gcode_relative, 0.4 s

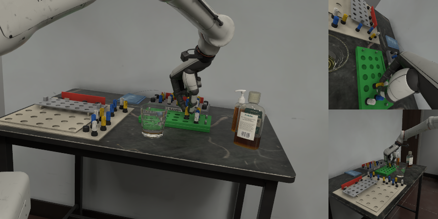R 658 -524 811, 2 -21 -98, 91 41 -7, 0, tips 21 51 177, 22 82 178, 9 62 99, -14 58 88, -30 56 80. Base. Camera -288 -203 1078, 93 -24 -27, -22 -97 9

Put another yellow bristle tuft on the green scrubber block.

G91 G1 X-6.3 Y1.9 Z-2.5 A-2.4 B-5.4 C0.1 S0.0
